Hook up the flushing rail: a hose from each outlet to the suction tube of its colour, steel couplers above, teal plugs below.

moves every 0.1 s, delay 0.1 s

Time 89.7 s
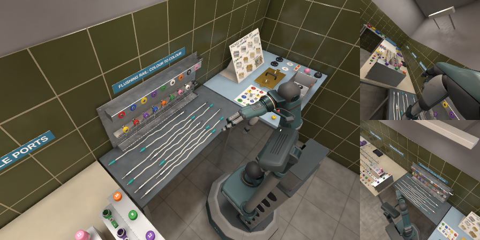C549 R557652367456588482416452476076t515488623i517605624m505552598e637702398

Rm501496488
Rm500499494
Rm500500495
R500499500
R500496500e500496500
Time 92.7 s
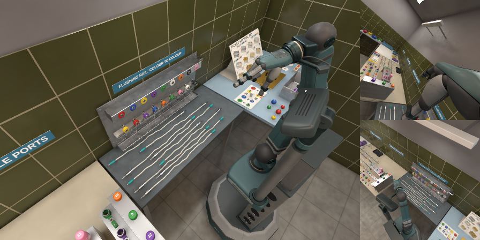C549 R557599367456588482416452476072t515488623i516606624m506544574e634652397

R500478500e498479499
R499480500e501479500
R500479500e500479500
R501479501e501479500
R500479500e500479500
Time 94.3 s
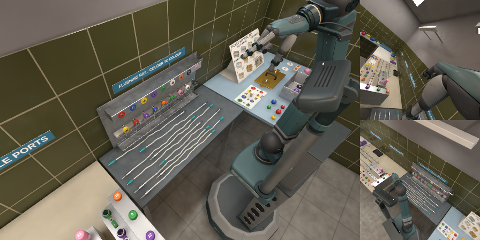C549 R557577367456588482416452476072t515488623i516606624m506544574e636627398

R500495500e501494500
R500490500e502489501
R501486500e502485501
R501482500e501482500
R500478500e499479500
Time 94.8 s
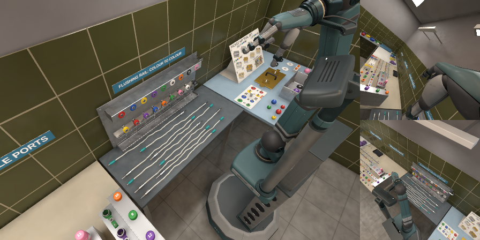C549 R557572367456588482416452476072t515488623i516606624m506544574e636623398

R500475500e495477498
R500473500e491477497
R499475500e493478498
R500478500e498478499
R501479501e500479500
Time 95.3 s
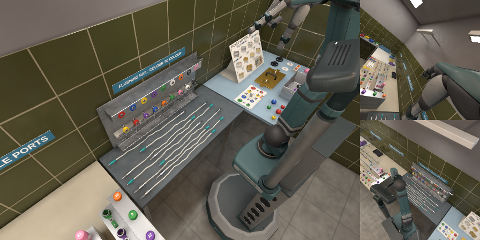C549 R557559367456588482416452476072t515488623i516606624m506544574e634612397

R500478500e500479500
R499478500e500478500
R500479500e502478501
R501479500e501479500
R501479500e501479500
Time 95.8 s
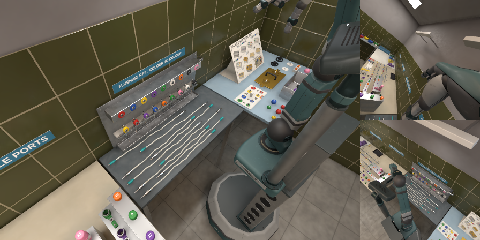C549 R557548367456588482416452476072t515488623i516606624m506544574e634600397

R499478500e499479500
R499479500e501479500
R500478500e499479500
R501478500e500479500
R500478500e499478500
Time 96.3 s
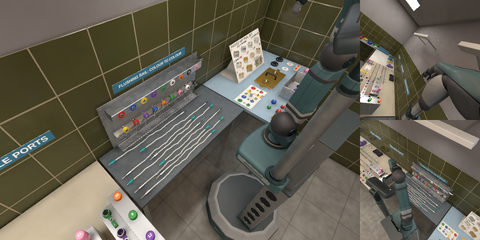C549 R557536367456588482416452476072t515488623i516606624m506544574e633589397

R500479500e501479500
R500479500e500479500
R500480500e502479500
R500479500e501479500
R500479500e501479500
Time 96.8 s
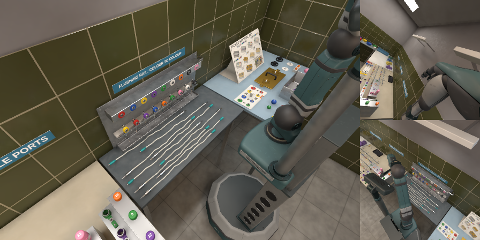C549 R557525367456588482416452476072t515488623i516606624m506544574e634578397

R500479500e501479500
R500478501e500479500
R501478501e500478500
R500479500e501479501
R500479500e500479500
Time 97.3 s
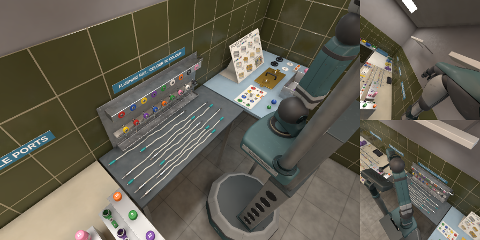C549 R557514367456588482416452476072t515488623i516606624m506544574e634566397

R500479500e499479500
R500480500e501480500
R500482500e505480502
R500486500e511481504
R501490500e509487503
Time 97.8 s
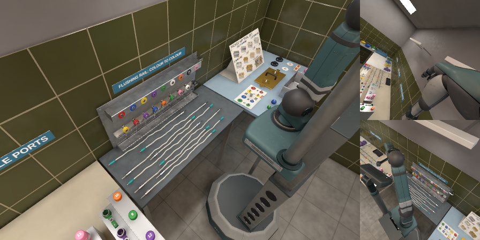C549 R557504367456588482416452476072t515488623i516606624m506544574e634555397

R501494500e503494501
R500498500
hold
hold
hold
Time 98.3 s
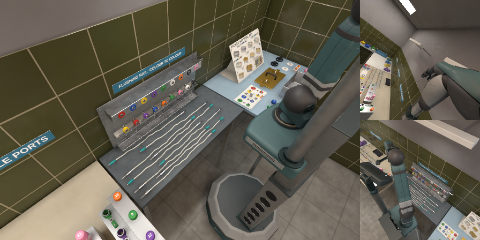C549 R557502366456588482416452476072t515488623i516606624m506544574e637552398

R488505505500503499500t500511501i500489501
R475511511501507499500
R464517518501510498500t500513500i500487499
R459521525501512498500t500510496i499487489
R458524530501513498500t500512490i500485483
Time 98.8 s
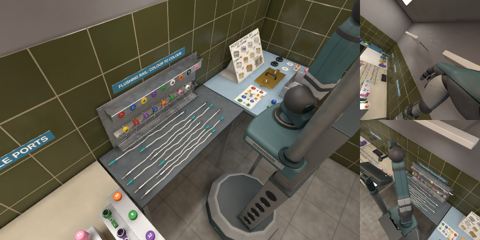C549 R546507372456589487412455484051t515501624i515590624m506544574e636552396

R460526534501513497500t501512484i501489486
R463527536501513497500t501509486i502491493
R467527539501512498500t501511492i502490498
R471528542501512498500t500510497i501488500
R474529544501512498500t501512499i500495500
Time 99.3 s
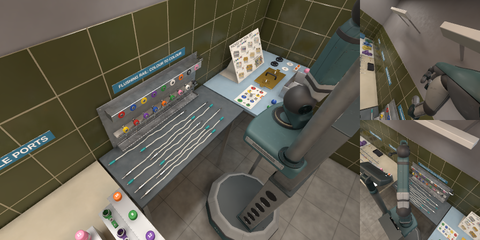C549 R527521390459591498409459504022t517520607i517570608m506544574e635551393

R477530546500512498500i501495500
R480530547500512498500
R484531548500512498500t500499500i500499499
R488532549501511498500t500501498i501492497m500500499
R492532549501511497500t500501500i500499500m500500501
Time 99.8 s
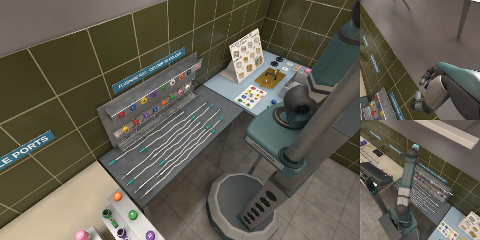C549 R516537413463593505410463524010t517529606i518564607m506544574e633551391

R495532550500511497500t501505498i501495498m500500499
R498532550500511498500t502513495i502490495m500500497
R501533550500511498500t500500501i499502501m500500501
R505533549500511498500m500500502
R508534548500511498500t499494503m500500502
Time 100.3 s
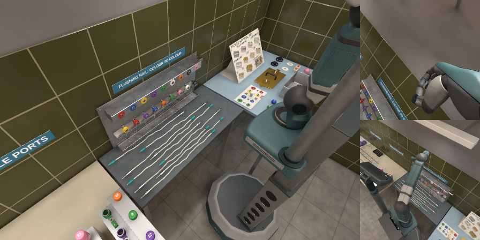C549 R514555437469594512415467541000t518535604i519557606m506543573e630551390

R511534547500511498500
R514534547499511498500
R517534546499511497500
R520535544500510497500
R523535542500510498500
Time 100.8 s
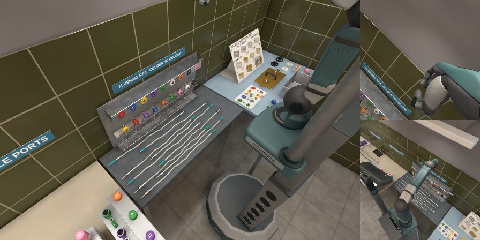C549 R520573461476596515423472557006t518531606i518562608m506543574e628551390

R526535541499511498500
R529535539499511498500
R530535538499510498500
R533535535499510498500
R535535533499510498500
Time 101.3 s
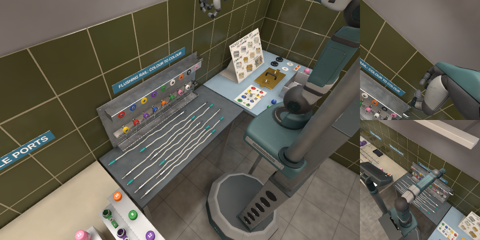C549 R533591480482597517434475571007t518531606i518562608m506543574e626551390

R537535531499511498500
R539535529499511498500
R541535526499510498500
R542535522498510498500
R543535519498511498500
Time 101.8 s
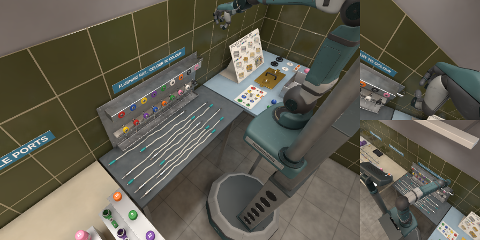C549 R553610495488598517448479583007t518531606i518562608m506543574e625551391

R545534518498511498500
R546534515498511498500
R547534511498510498500
R548534507499511499500
R548533505499511499500
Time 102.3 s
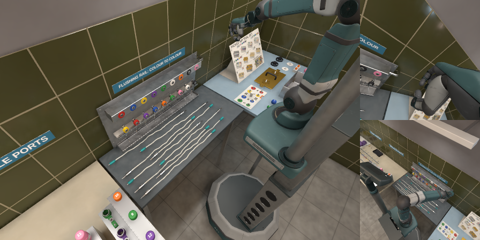C549 R575629502493599515465484592007t518531606i518562608m506543574e623550392

R549533502498511498500
R549533499497511498500
R548533495497511499500
R546531492498511499500
R539525491499509499500
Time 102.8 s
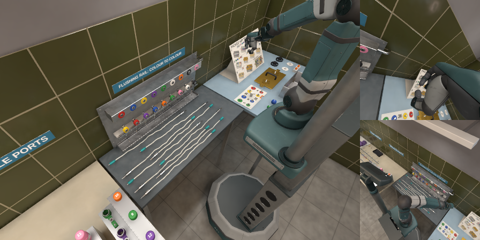C549 R599646501497599512484488598007t518531606i518562608m506543574e623550394

R529518492499506499500
R516509496499503499500
R507503499
hold
hold
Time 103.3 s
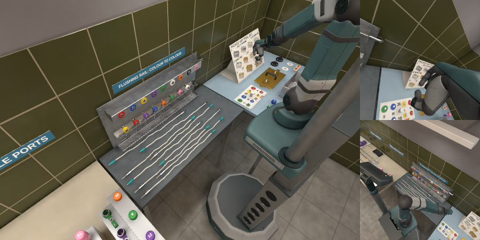C549 R609653498499599511491489599007t518531606i518562608m506543574e623550394

hold
hold
B498500502
B492500507
B482500514
B472499522
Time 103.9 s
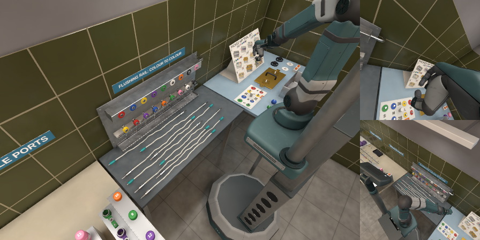C549 R609653497499599510490490599007t518531606i518562608m506543574e623550393

B464499530
R500499499 B456499535
B448498540
B442498547
B437497551
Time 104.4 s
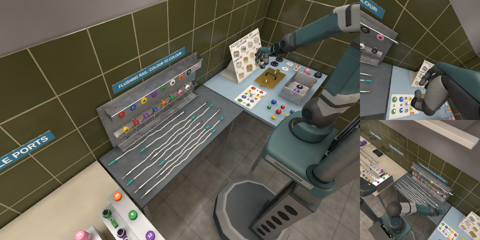C549 R609653476498599510477490597007t518531606i518562608m506543574e635550377

B433497553
B430496555
B429496556
R500500499 B429496556
B430496554
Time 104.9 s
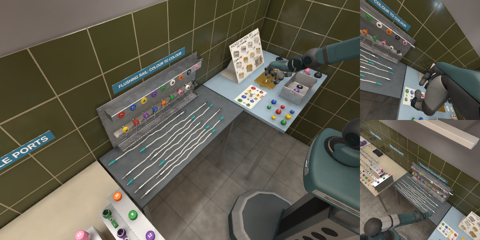C549 R616653443495599510458489590007t518531606i518562608m506543574e661550352

B433496553
B436497550
B441497545
B447498541
R499500501 B455498536
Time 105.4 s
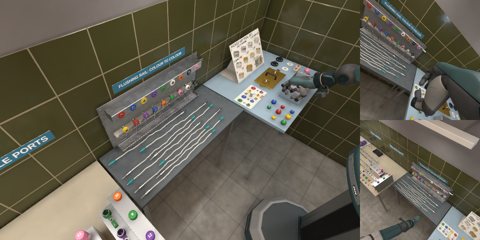C549 R628652414493599509442489581007t518531606i518562608m506543574e690550333

B463498529
B472499522
R499501501 B480499513
R499501502 B490499507
B500499503
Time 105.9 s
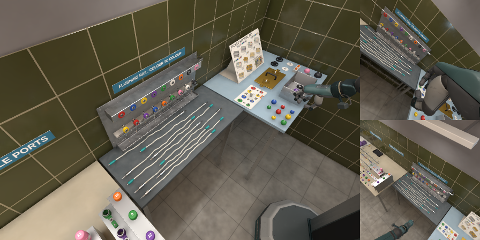C549 R636652402493599508436489576007t518531606i518562608m506543574e706550325

B510499502
B520499503
B529500505
B538500507
B546500506
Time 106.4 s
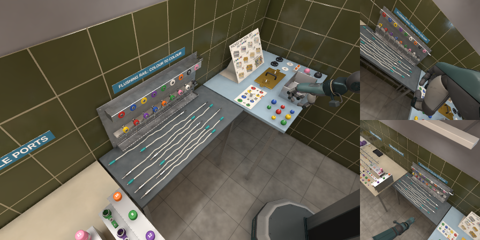C549 R628653405493599508436489576007t518531606i518562608m506543574e700550327

B553500505
B559500505
B564501505
R500500500 B568501504
B571501503
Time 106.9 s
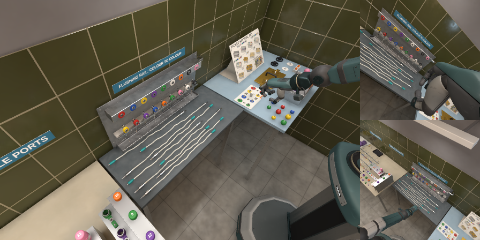C549 R598653413493599508435489575007t518531606i518562608m506543574e673550335

B572500501
B571500501
B568501502
B565501503
B560501501
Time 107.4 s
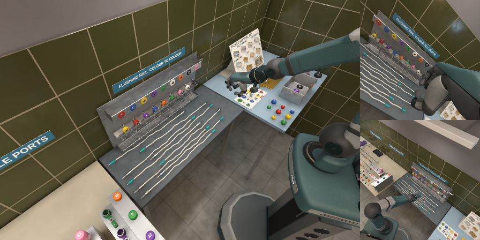C549 R561653423493599508434489575007t518531606i518562608m506543574e637550346

B555500499
B548500499
B540500500
B531500501
B522500500
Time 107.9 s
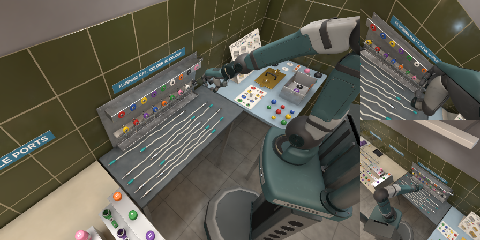C549 R536653430493599508434490575007t518531606i518562608m506543574e610550353

B513500500
hold
hold
hold
hold
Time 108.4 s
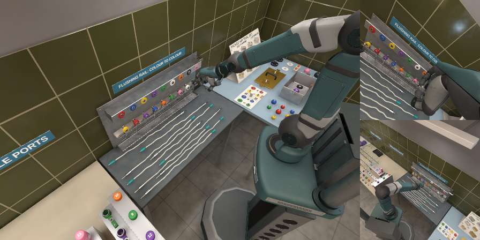C549 R532653431493599508434489575007t518531606i518562608m506543574e604550355

hold
hold
hold
R492510498499499501500
R482521495498498501500
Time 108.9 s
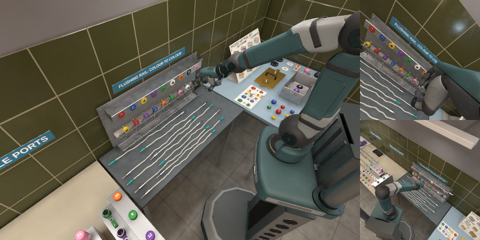C549 R532653431493599508434489575007t518531606i518562608m506543574e604550355

R472532493497497502500
R467538492497497503500
R465540491497497503500
R464541490496498503500
R463541489496498503500
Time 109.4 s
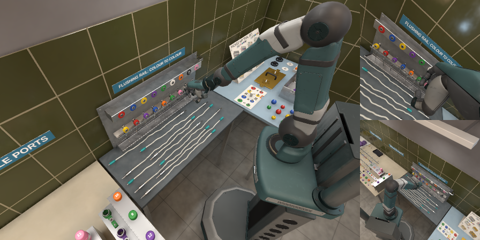C549 R517671427489599502431491572007t518531606i518562608m506543574e589553368

R463541489496498503500
R463541489496498503500
R463541489496498503500
R463541489496499503500
R464541490496499503500
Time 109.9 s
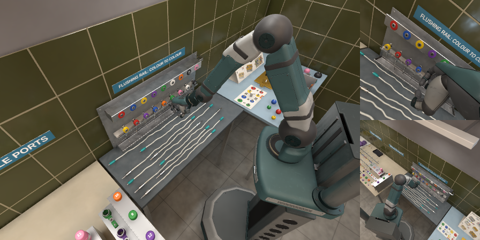C549 R498693421485599494429493570007t518531606i518562608m506543574e566565381

R464541490496499502500
R464541490496499502500
R464541490496500503500
R464541490496500503500
R464541490496500502500
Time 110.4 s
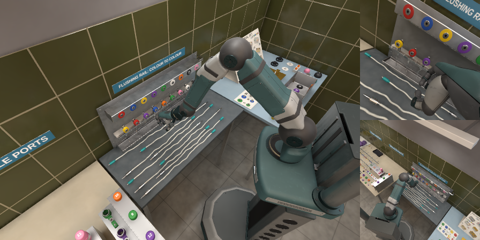C549 R479714416482597487429496570007t518531606i518562608m506543574e546583387

R464541490496500502500
R464540491496501502500
R466539491496501502500
R472532493
R480522495498500501500
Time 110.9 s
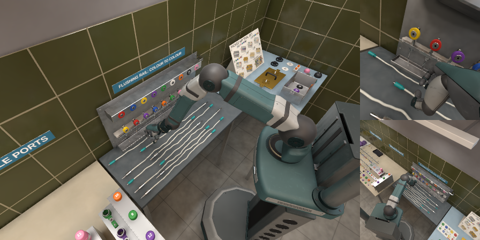C549 R460736411480596480429500571007t518531606i518562608m506543574e532606387

R490511497
R497503499
hold
hold
hold
R495508496501498500500
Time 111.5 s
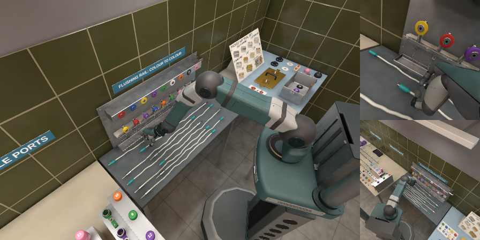C549 R457740410479595479429500571007t518531606i518562608m506543574e529613386

R491515492501497500500
R492519492501497499500
R495518495501498500500
R499516497
R501513499
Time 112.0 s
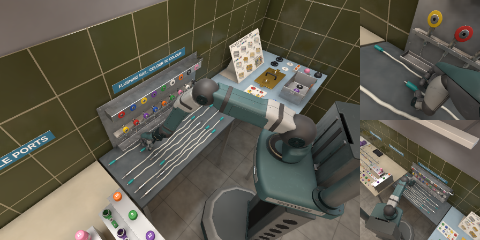C549 R454748407481596479426500567007t518531606i518562608m506543574e527620385

R501507500500500500500
R500503500
hold
hold
Rt500505501i501495501
R500503500
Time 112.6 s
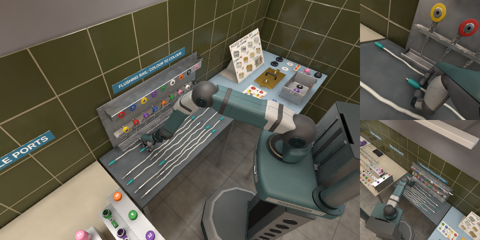C549 R454750407480596479426500567006t518532606i518562608m506543574e527623385

Ri501495500
Ri500495500
Rt499500500i499500500
Rt500507496i501491495m500500498
Rt502518489i504482488m500500497
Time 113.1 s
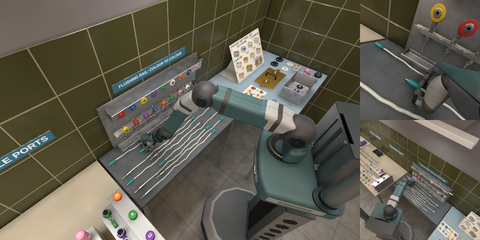C549 R454750407480596479426499567000t518536606i519556608m506543574e527623385

R500501500t503524483i506476482m500500497
R500497500m500500497
R499492500t503523484m500500497
R499484500t502520486i504480486m500500497
R500480500t502517489i504483489m500500497
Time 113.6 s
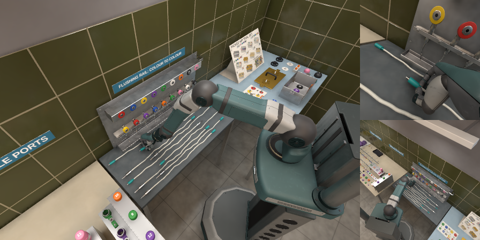C549 R453748407480596479426500567000t519538605i519554606m506543569e527622385

R500479500t501514492i503485492m500500497
R500483500t500511494i502488494m500500497
R500490500m500500497
hold
Rt501512493i502487492m500501498
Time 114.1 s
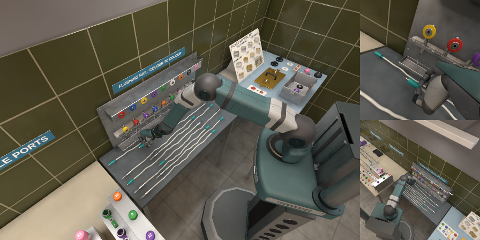C549 R453740407480596479426499568000t518537606i520554608m507544564e528614385

hold
R501499500
R505496503497504499500
R509492507494508499500
R514488511492512499500
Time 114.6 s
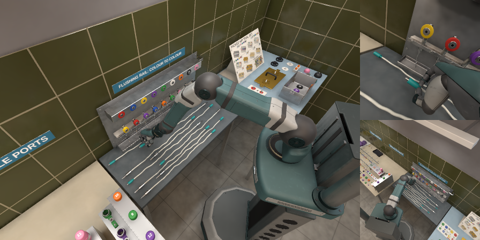C549 R455739407480595477429502570000t518537606i519554608m507544563e529614385

R517486513491514499500
R518485514490515498500
R518485514490516498500
R517485515490516498500
R517486515490516498500
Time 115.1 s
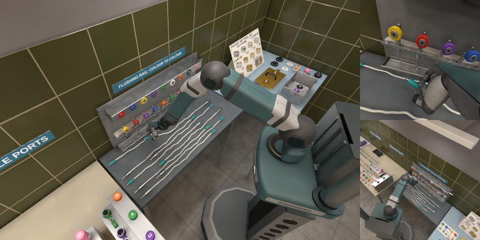C549 R463731414475591467450517585000t518537606i519554608m507544563e533605388

R517486514490516497500
R516486514490516497500
R515486514491516498500
R515487513491516498500
R515487513491516497500
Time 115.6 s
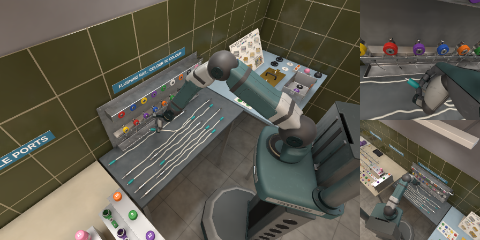C549 R471724421467586460478534591000t518537606i519554608m507544563e539597391

R514487513491516497500
R512488513491517497500
R511489512491517496500
R510490511492516496500
R510490511492516496500
